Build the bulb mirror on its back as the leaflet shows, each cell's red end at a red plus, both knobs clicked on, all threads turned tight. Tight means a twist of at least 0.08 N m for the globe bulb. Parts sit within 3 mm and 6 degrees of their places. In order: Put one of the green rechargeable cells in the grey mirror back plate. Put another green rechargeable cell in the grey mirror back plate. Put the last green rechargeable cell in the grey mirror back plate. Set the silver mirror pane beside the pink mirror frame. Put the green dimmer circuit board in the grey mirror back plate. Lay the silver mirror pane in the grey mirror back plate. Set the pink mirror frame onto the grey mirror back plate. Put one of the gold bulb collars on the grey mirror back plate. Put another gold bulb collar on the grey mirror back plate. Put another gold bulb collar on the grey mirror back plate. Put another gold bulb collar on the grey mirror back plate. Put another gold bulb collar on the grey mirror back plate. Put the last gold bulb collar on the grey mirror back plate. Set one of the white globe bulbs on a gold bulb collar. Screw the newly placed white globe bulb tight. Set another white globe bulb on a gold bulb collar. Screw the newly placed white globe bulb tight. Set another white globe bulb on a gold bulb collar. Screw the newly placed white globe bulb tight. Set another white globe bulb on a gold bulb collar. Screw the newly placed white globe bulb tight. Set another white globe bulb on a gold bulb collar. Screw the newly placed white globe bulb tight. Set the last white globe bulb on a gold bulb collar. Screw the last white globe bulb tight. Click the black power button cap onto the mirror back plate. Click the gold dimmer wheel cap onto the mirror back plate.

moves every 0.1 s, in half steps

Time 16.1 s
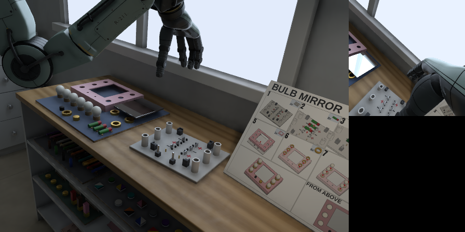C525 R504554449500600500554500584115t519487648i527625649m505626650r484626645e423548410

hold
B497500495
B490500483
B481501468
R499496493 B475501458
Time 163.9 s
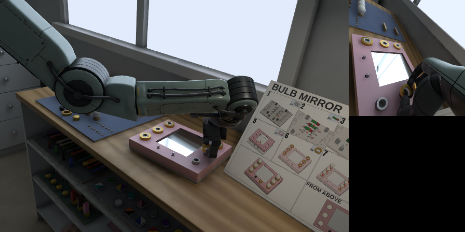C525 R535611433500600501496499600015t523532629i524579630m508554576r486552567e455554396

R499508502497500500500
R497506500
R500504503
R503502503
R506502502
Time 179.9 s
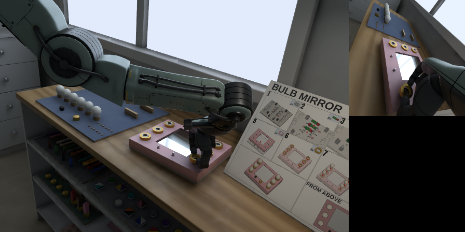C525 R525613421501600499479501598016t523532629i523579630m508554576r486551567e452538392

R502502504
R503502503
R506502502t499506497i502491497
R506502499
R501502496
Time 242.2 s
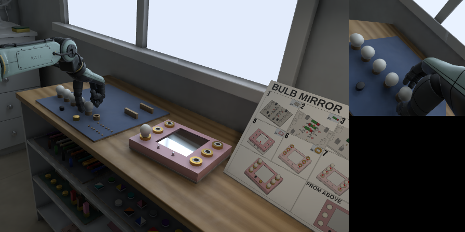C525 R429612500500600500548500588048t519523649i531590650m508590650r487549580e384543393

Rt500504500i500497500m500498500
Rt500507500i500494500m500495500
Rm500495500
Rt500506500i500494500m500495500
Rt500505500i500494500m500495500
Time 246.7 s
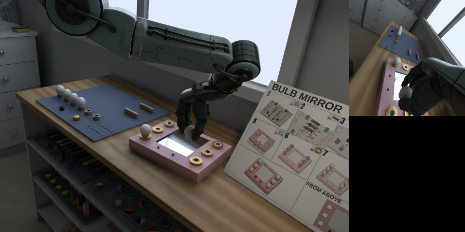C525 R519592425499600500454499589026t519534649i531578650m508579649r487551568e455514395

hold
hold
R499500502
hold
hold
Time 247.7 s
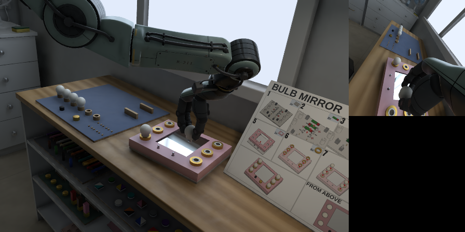C525 R519592425500600500453500588026t519534649i531578650m508579649r487551568e453520396

Re494540501
Re496540499
Re497540500
Re500538500
Re500534500
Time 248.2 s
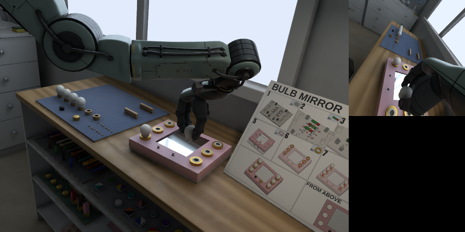C525 R519592425500600500453500588026t519534649i531578650m508579649r487551568e452531396

Re500528500
Re500522500
R500502500e502516501
Re500508500
hold
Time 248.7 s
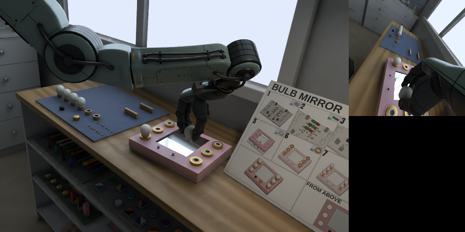C525 R519592425500600500453500588026t519534649i531578650m508579649r487551568e452537396

hold
hold
R510508490500496500500
R524518480501492498500
R526526477501490498500
R522530482500492500500
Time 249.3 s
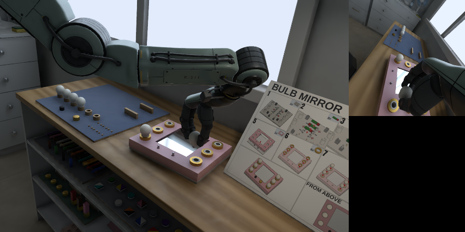C525 R523595422500600500449500586026t519534649i531578650m508579649r487551568e457532394

R513528490
R504524495498498499500
R500514500
hold
R500500500
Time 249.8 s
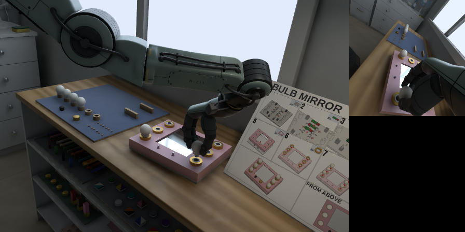C525 R525601421500600500447500585026t519534649i531578650m508579649r487551568e461528394

hold
hold
hold
R500506497
R500512497
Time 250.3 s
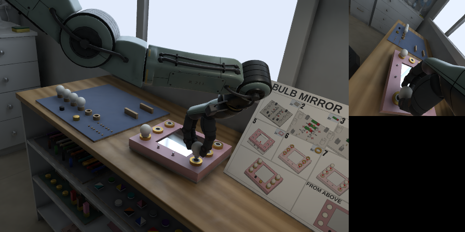C525 R524602420500600500447500585026t519534649i531578650m508579649r487551568e461528394

R500514497
R500512500
R500510500
R500508500
R500506500
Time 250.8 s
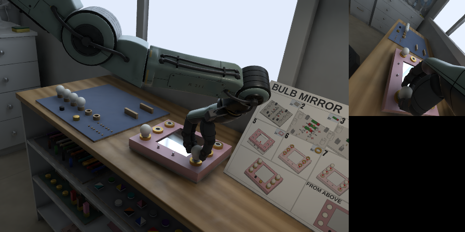C525 R524604420500600500447500585026t519534649i531578649m508579649r487551568e462527394

hold
hold
R499506502500522500500
R499506502500546500500
R500504500500554500500
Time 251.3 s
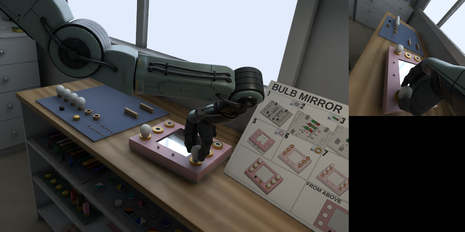C525 R524604420500600500467500594025t519534649i531578649m508579649r487551568e456533392

R500506500501560498500
R500506500501568498500
R500504500500574500500
R500506500502576501500
R502506501501578498500
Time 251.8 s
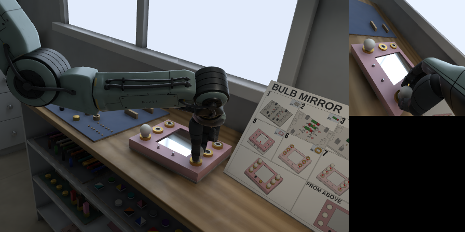C525 R524604420499600500533500594025t519534649i531578649m508579649r487551568e436549391

R502504501500578500500
R500504500500572500500
R502504501500568497500
R502504501500566497500
R500504500500564500500m500496499
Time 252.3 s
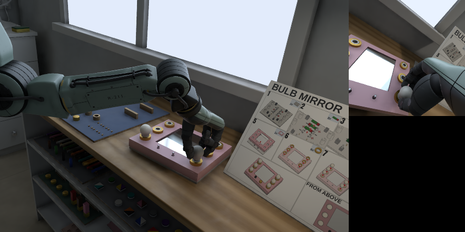C525 R524604420500600501585500553025t519534649i531578649m508579649r487551568e418558393

R501504498500562500500
R503504500498560499500
R501504498498558499500
R501504498498558499500
R501504498500558500500
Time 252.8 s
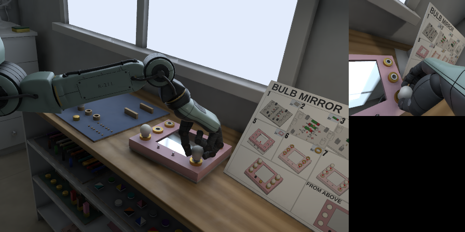C525 R524604420500600501600500499025t519534649i531578649m508579649r487551568e411560397

R501504498500560500500
R501504498497560500500
R501504498497560500500
R501504498499564502500
R503502497499570502500
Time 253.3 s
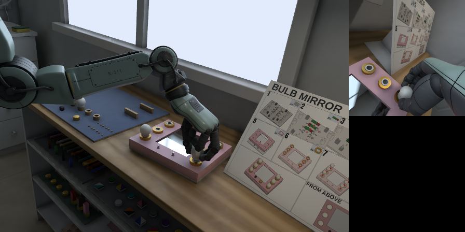C525 R524604420500600501582501443025t519534649i531578649m508579649r487551568e416558403

R501502496499574502500
R500504497499576502500
R500502497499580502500
R500500497499566502500t501508498i499496499m500498499
R498498499499534502500t500501500i500499500m500499500
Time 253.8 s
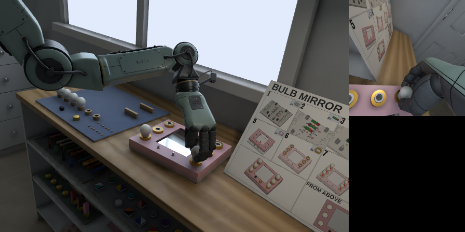C525 R525604420500600501531501405026t519533649i531578649m508579649r487551568e431549413

R498496499t500499500i500501500m500501500
hold
Rt500499500i500501500m500501500
Ri500501500m500501500
Rt500497500i500503500m500503500
Rt500500499i500501500m500501500
Rt500497500i500504500m500504500r500500501
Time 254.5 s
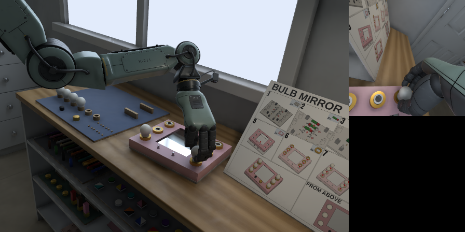C525 R524604420500600501530501404033t519530649i531581650m508582649r487551568e432548413

R499500502t500497500r500498506
Ri500503500r500497508
Ri500502500r500498508
Rt501499500r500499506
R500500500500496500500r500500504
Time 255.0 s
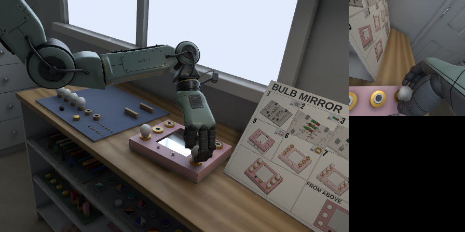C525 R524604421500600501530501404039t519527649i531585650m508585649r487548577e432548413

R500500500500468500500
R500500500500436500500
R498500499500424500500
R498498499500424497500
R498500499500428497500
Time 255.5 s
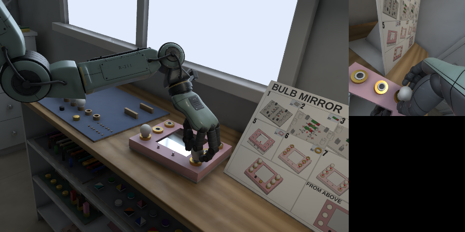C525 R524604420499600500575500434040t520527649i531585650m508585649r487548579e420556406

R500502500501432498500
R500500500501436498500
R500500500501438498500
R500500500501440498500
R500500500501440498500
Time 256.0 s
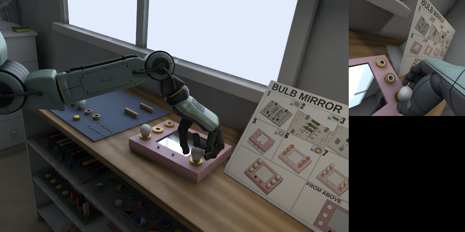C525 R524604420500600500599500490040t520527649i531585650m508585649r487548579e411559399

R500500500503440500500
R498500499503442500500
R500500500501442498500
R500500500500442500500
R500498500502440501500
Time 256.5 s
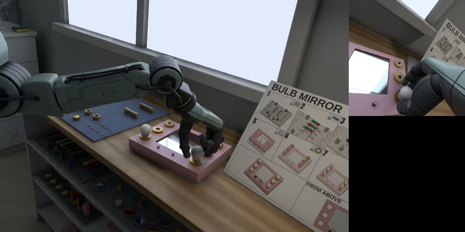C525 R524604420500600499589500545040t520527649i531585650m508585649r487548579e414559395

R501500498502438501500
R501500498502436501500
R500500500502432501500
R500500500502428501500
R500500500502424501500
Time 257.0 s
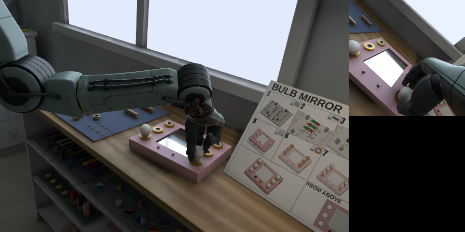C525 R524604420501600500544500590040t520527649i531585650m508585649r487548579e429553391

R500498500502422501500
R500498500499424502500
R500498500499426502500
R500498500500432503500
R500496500500440503500
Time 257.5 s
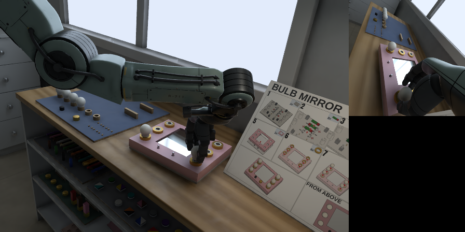C525 R524604420501600501474500597040t520527649i531585650m508585649r487548579e452537392

R499496502500444500500
R499498502500460500500
R500498500499482502500
hold
Rt500501500
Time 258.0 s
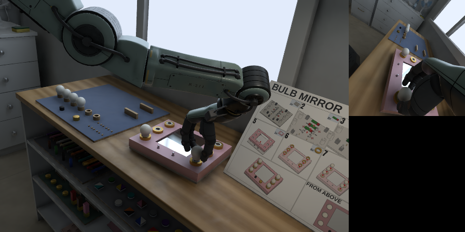C525 R524604420500600501446500584040t520527649i531585650m508585649r487548579e462527394

Rt500504500i500497500m500497500
Rt500506500i500496500m500496500
Ri500496500m500496500
Rt499500500i500496500m500496500
Ri500496500m500496500
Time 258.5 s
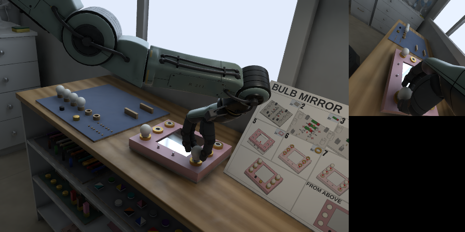C525 R524604420500600500446500584032t520530649i531581650m508581649r487548579e462527394

R499500502i500496500m500496500
Ri500496500m500496500
Ri500496500m500501500
Rt500501500i500498500
Rt501508498i499499499m500498499
Rt501513498i499496499m500494499r500500497
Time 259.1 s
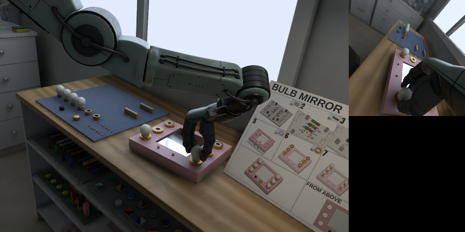C525 R524604420500600500446500584029t519529649i531577650m508579650r487548579e462527394

Rt501509498i499497499m500495499r500500496
R500500500500516500500t501509498i499496499
R500500500500540500500t501510498i499495499r500500497
R500500500500554500500t500511498m500495499r500500497
R500500500500560500500t500513497i499494498m500494498r500500497
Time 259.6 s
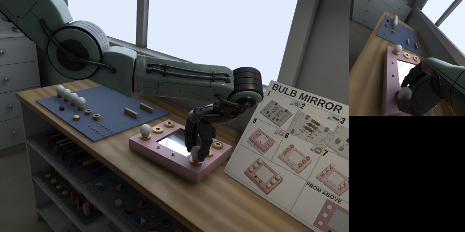C525 R524604420500600500470500595027t520531649i531577650m508577650r487548574e454536392

R500500500500566500500t501514497i499493498r500501497
R500500500501572498500m500493497r500501497
R500500500500574497500r500501497
R500500500498576499500r500501497
R499500502500576500500
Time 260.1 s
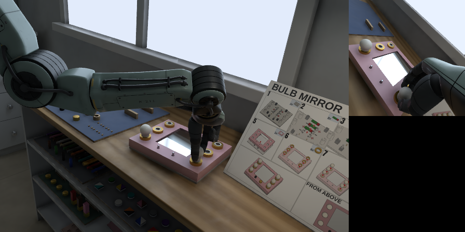C525 R524604420500600500538500592026t519531649i531576650m508577650r487550569e432551391

R497500500500572500500
R497500500500568500500i499494498r500502499
R497500500500566500500
R499500502498562499500
R499498502498558499500
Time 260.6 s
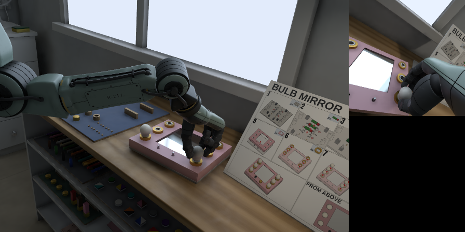C525 R524604420500600501587500549026t519532649i531577650m508578650r487552567e416558394

R497498500498558499500
R499498502497558500500
R499498502499558502500
R499498502500558500500
R499498502497558500500
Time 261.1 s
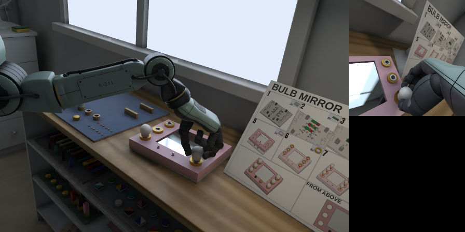C525 R525604420500600502600500494026t519532649i531577650m509578650r487552567e411560398

R499498502497560500500
R499498502499560502500
R499498502499562502500
R499498502497568503500
R499498502497572503500
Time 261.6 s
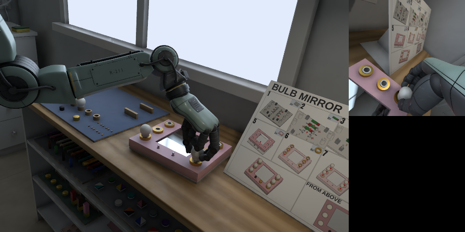C525 R524604420501600501579500438026t519532649i531577650m509578650r487552567e417557404

R499498502499574502500
R499498502499578502500
R499498502497568503500t501507498i499496499m499495498
R499498502499536504500t500501500i500499500m500499500
R499500502t500499500i500501500m500501500
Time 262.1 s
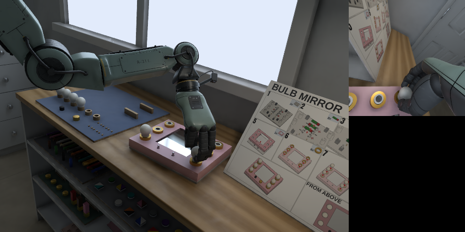C525 R525604420501600501530500405027t519531649i531577650m508578650r487552567e432549413

hold
R499500502499500502500t500499500i500501500m500501500
R499500502i500501500m500501500
Rt500497500i500504500m500503500
Rm500504500
